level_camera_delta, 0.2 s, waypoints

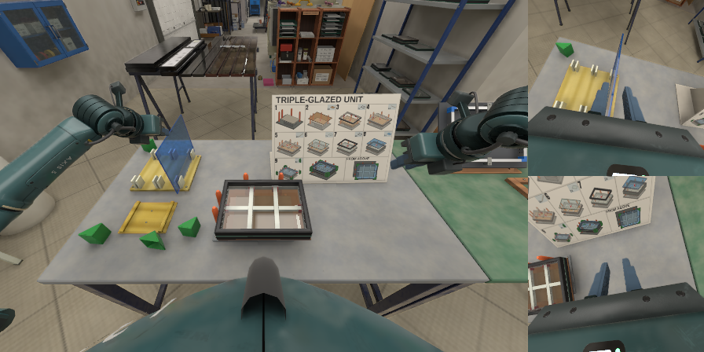R 328 297 338, -1 85 53, 100 1 1, 24. L -320 318 508, 2 65 76, 100 -3 0, 26. Base. Head 0 45. Camera 548, 0 71 71, 100 0 0

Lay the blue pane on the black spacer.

R500500500 L500520518
